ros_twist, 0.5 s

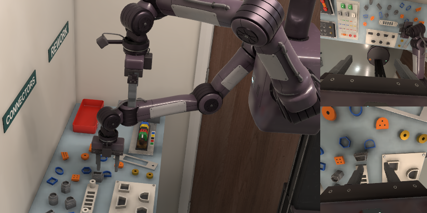R 593 -82 77, 0 1 -100, -100 2 0, 53. L 505 149 523, 0 0 -100, 0 -100 0, 110. Base. Camera 466 1266 1138, -3 -86 -51, -100 -1 7

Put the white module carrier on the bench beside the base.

right_twist: {linear: {x: 0.004, y: 0.013, z: -0.002}, angular: {x: -0.01, y: 0.00, z: 0.00}}
right_gripper: {position: 0.053}
left_twist: {linear: {x: 0.006, y: 0.019, z: -0.004}, angular: {x: -0.01, y: 0.00, z: 0.00}}
left_gripper: {position: 0.110}
cmd_vel: {linear: {x: 0.077, y: 0.180}, angular: {z: 0.003}}
